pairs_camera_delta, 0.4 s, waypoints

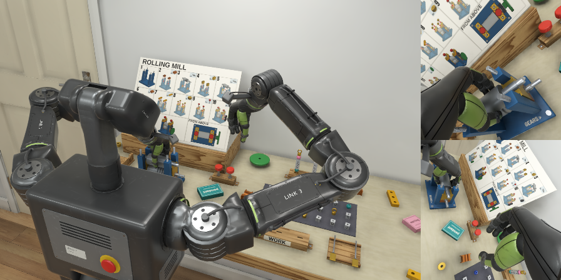R 85 -18 1110, -1 86 50, -41 -46 79, 38, tips 15 20 124, 21 73 125, 4 74 125, -13 74 122, -28 76 109. L -177 73 1283, -12 83 54, -36 48 -80, 33, tips 15 -23 124, 24 -70 125, 6 -71 125, -10 -43 56, -22 -42 51. Base. Camera 821, 2 -86 -51

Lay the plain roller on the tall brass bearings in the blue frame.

R: position x=+0 y=+0 z=+0 grip=+1 thumb thumb_x=+0 thumb_y=+0 thumb_z=+0 index index_x=+0 index_y=+0 index_z=+0 middle middle_x=+0 middle_y=+0 middle_z=+0 ring ring_x=+0 ring_y=+1 ring_z=+0 little little_x=+0 little_y=+0 little_z=+0 | L: position x=+0 y=-1 z=-1 rotation rx=+0.0 ry=+0.1 rz=+0.1 grip=+10 thumb thumb_x=+0 thumb_y=+7 thumb_z=+0 index index_x=+0 index_y=-7 index_z=+0 middle middle_x=+0 middle_y=-7 middle_z=+0 ring ring_x=+0 ring_y=+0 ring_z=+0 little little_x=+0 little_y=+0 little_z=+0 | base forward=+0 left=+0 turn_left=+0.0
